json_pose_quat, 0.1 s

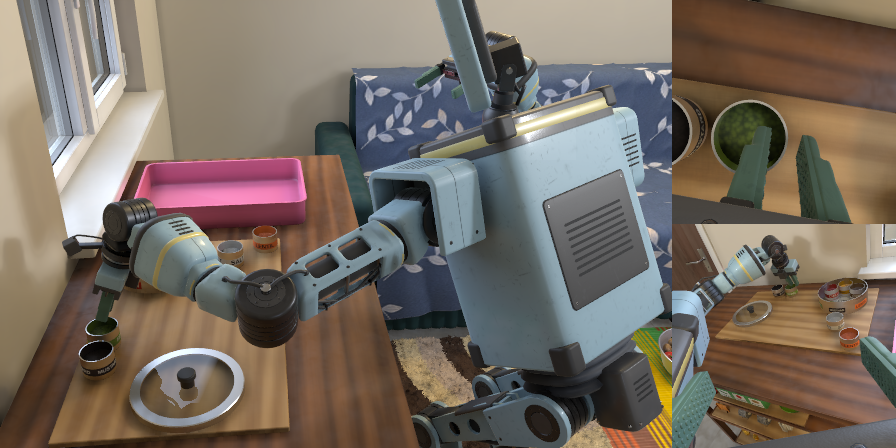R 365 -61 1196, 1 95 -30, 100 -3 -6, 110. L 407 741 896, 21 29 -93, 82 -57 1, 21. Base. Camera -639 995 1625, 70 -53 -48, -60 -80 1
{"right": {"position": [0.365, -0.061, 1.196], "rotation": [0.428, -0.590, -0.551, -0.407], "gripper": 0.110}, "left": {"position": [0.407, 0.741, 0.896], "rotation": [0.082, -0.872, -0.454, -0.165], "gripper": 0.021}, "base": [0.000, 0.000, 0.000]}

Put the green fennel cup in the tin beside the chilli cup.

{"right": {"position": [0.365, -0.060, 1.196]}, "left": {"position": [0.407, 0.741, 0.884], "rotation": [0.082, -0.872, -0.454, -0.166]}}
